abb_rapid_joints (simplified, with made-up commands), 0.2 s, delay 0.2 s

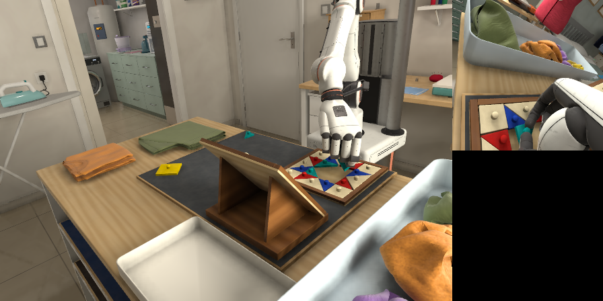R joints -25 -5 128 27 33 -63, 466 276 46, 0 0 -100, 62 79 0, 1, tips 24 50 154, 26 80 157, 9 63 95, -14 59 84, -31 58 76. Torso joints 372. Base. Camera 1250 775 510, -53 -75 -40, -79 61 -10
MoveAbsJ [-24.8,-4.8,127.6,27.1,32.6,-62.5], v10, fine, tool0;
g_MoveTo 0.7;
Set_thumb [24.3,49.5,154.1];
Set_index [25.8,80.4,156.5];
Set_middle [9.4,62.6,94.5];
Set_ring [-13.9,58.8,84.4];
Set_little [-30.7,57.8,76.0];
Set_torso [371.6];
Set_base [0.0,0.0,0.0];

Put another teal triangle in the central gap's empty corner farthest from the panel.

MoveAbsJ [-24.7,-4.6,127.9,28.1,32.1,-63.3], v20, fine, tool0;
g_MoveTo 0.0;
Set_thumb [24.2,52.6,153.3];
Set_index [25.7,78.4,155.4];
Set_middle [9.3,62.6,94.4];
Set_ring [-14.0,58.4,84.7];
Set_little [-30.3,57.8,75.8];
Set_base [0.0,-0.1,0.0];
